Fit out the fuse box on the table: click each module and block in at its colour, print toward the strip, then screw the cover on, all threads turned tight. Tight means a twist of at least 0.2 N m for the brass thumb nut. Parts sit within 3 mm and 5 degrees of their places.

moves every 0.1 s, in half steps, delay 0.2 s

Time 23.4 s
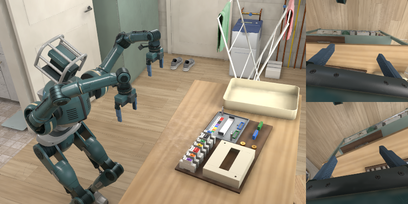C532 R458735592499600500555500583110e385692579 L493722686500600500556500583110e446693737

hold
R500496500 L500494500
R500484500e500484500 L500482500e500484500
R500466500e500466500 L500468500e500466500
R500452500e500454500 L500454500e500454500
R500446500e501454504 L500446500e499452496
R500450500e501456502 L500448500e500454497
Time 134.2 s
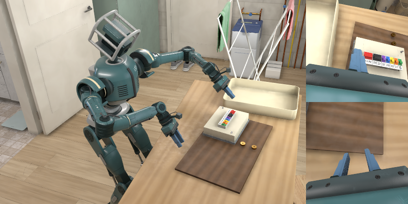C532 R520775579549582469475479405040e436721554 L603756658562567460447499415000e545728752

R377492435498480520500e362490486
R377496435498480520500e359498499
R379494434498480520500e360498512
R377496435498478520500
R380492436500478518500
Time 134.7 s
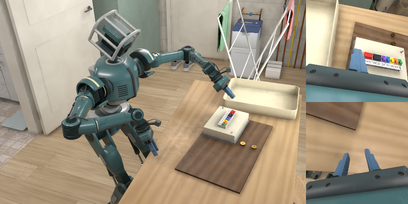C532 R488773563539588475497474403040e401717548 L603756658562567460447499415000e545727752

R378494437500478518500
R380494436498478517500
R380492436500478516500
R380492436501478517500
R380492436501478517500
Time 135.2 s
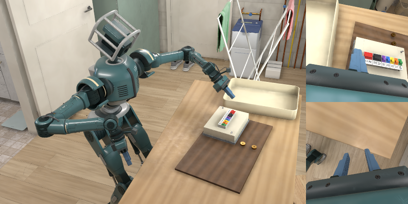C532 R456771546530594481520475405040e368721559 L603756658562567460447499415000e545727752

R380494436501476517500e445518550
R380494436503476516500e457520543
R380494436503476516500
R378494437503476516500
R378492437503476516500
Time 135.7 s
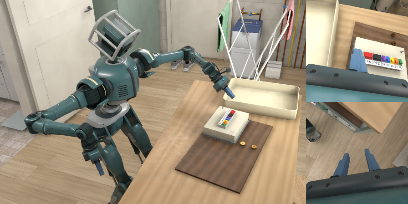C532 R424769530520597488542481411040e350726572 L603756658562567460447499415000e545727752

R381492437503476516500
R380492436504476515500e498500501
R380492436504476515500e505498493
R383492436503476513500e511498485
R387492438503476513500
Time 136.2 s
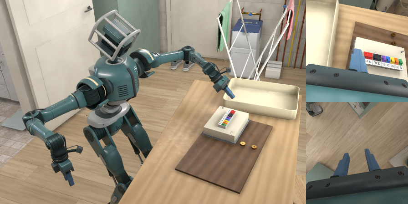C532 R392767514509599495561491422040e346726577 L603756659562567460447499415000e545727752

R396494443505478512500
R420496457503484510500
R447496471502490509500
R475496482499494506500
hold
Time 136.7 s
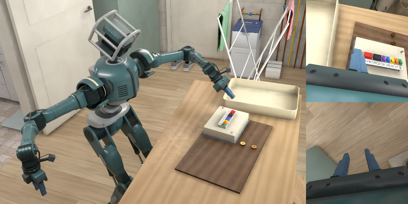C532 R367765501501600501575500433040e350724573 L603756658562567460447499415000e545727752

hold
hold
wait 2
R500500500 B500500501
B500500506
B500500514
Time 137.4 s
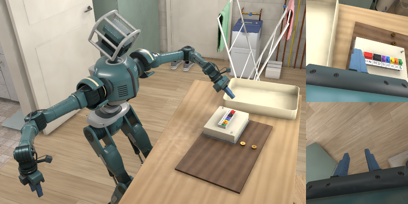C532 R365765499499600501576501435040e351723571 L603756658562567460447499415000e545727752

B500500522
B500500530
R500500500 B500500537
B500500543
B500500549
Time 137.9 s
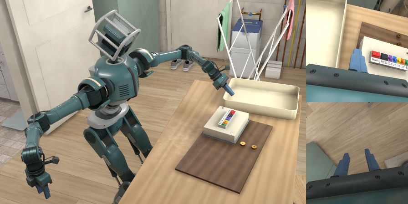C532 R375765496499600500580501439040e358723567 L604756669564567464452499412000e541727758

B500500556
B500501562
B500501567
B501500572
B501500576
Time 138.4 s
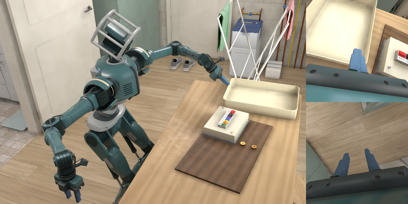C532 R410765488499600500589501455040e380723555 L603756701570567477469499405000e524727777

B500500578
B500501582
B500500584
B500500587
B500500586
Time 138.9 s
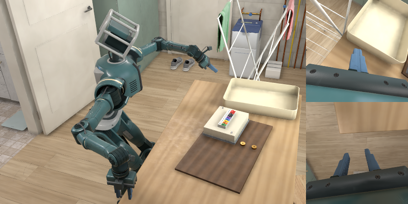C532 R464765490499600500598501481040e416723546 L590756747574567497496499400000e494727799

B500501587
B500501586
B500500586
B500500585
B500500582
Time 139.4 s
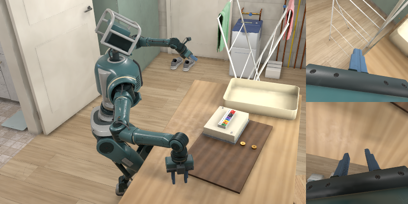C532 R521765510499600500599501513040e458723548 L561756794571567520528499404000e453727813

B501500579
B501500575
B500501571
B500501566
B500500561
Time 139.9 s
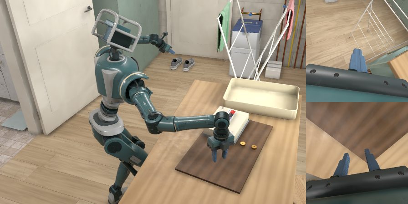C532 R567765543499600499591501542040e496723561 L522756826562567540555499416000e413727813

B500500555
B500500549
B500500543
B500500535
B500500528
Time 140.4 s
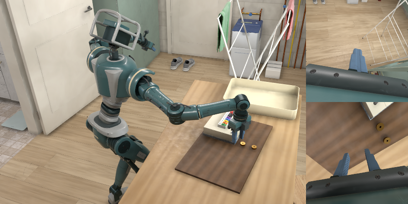C532 R591765573499600499581501559040e520723578 L491756841553567551570499429000e385727806

B500500521
B500500514
hold
hold
hold
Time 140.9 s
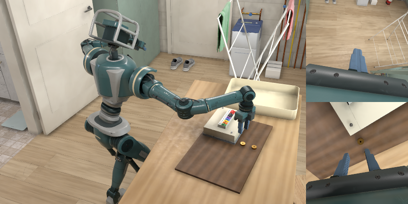C532 R602765592499600499574501568040e529723587 L472756847547567557578499437000e373727801

hold
hold
R501516502
R505536503500498500500
R509560505501496502500
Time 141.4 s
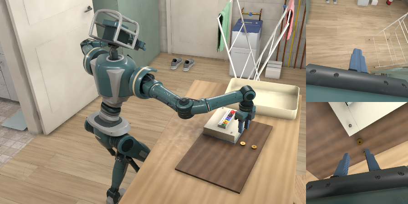C532 R602765592500600499574501568040e529723587 L472756847547567557578499437000e373727801

R512576508501496502500
R509568505
R504548502
R501524502
hold
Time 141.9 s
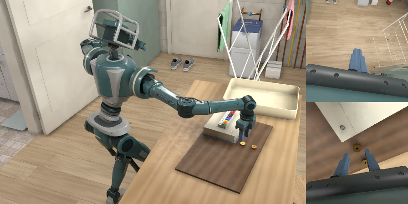C532 R604780593498600500572501569040e530723588 L472756847547567557578499437000e373727801

hold
hold
R500514500
R498528501502498499500
R498534501
R497532500500500500474
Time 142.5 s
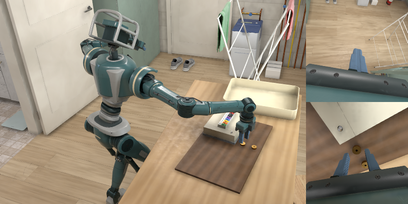C532 R604783594499600500572501569040e531723588 L472756847547567557578499437000e373727801

R500520500
R500508500
hold
hold
hold
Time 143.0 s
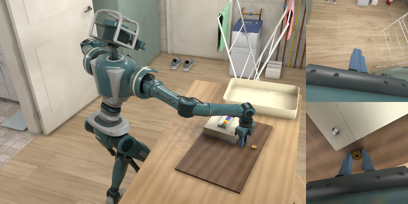C532 R604790594499600500572501570023e531723588 L472756847547567557578499437000e373727801

R500498500
R500484500
R500466500
R497440503500496500500e491504495
R492424506500488500500e492508494
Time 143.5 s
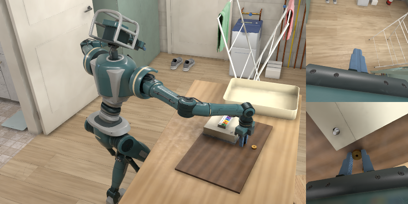C532 R604789594499600500572501570023e531723588 L472756847547567557578499437000e373727801

R479432515500468500500e480504485
R463454525500446500500e474502480
R450476533500428500500e464504475
R448490538503422500500e465506477
R457498530503436500500e469504481
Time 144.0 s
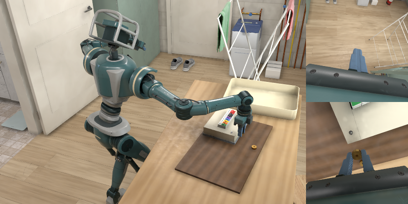C532 R600774597499600500555501584023e526724585 L472756847547567557578499437000e373727801

R472500520501458502500e481504490
R486500509500478500500
R495500504
hold
hold
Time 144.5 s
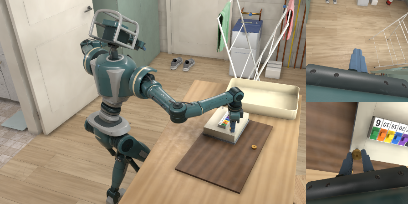C532 R591772603499600500509500600023e520725581 L472756847547567557578499437000e373727801

R502508499
R502514499
R503516500
R501514502498508501500
R500510500498548501500
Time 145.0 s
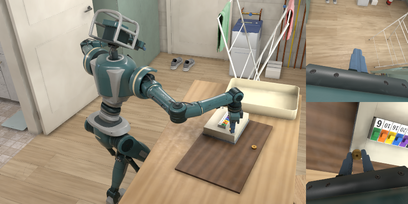C532 R591774603499600500509500600023e520725581 L472756847547567557578499437000e373727801

R500504497500590500500e496502498
R500504497500614500500
R499504498498620501500e500504500
R499504498498620501500
R499504498498620501500
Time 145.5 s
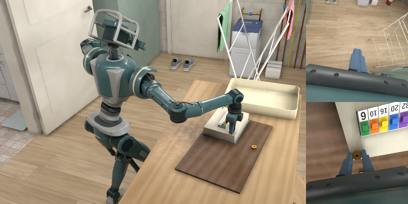C532 R591775603499600500559500581023e520725581 L472756847547567557578499437000e373727801

R499504498500620503500e500502500
R497504497500622503500
R497504500500622503500e500504500
R497504500500620503500
R497504500498620504500e501506502
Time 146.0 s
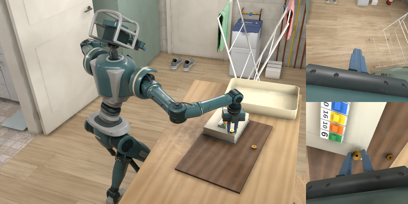C532 R591775603500600500599501487023e519725581 L472756847547567557578499437000e373727801

R497504500498620504500
R497504500500622503500
R497504500500622503500e500500500
R498504501500620503500
R498504501500620503500e501506502
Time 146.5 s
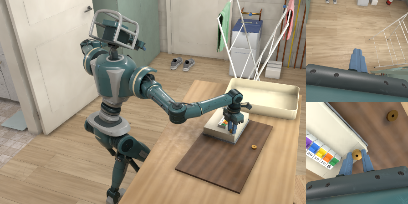C532 R590775603500600500536500407023e519726581 L472756847547567557578499437000e373727801

R498504501500620503500
R498504501500620503500e501506502
R498504501500620503500
R500504503500622503500
R500504503501620504500e505504503
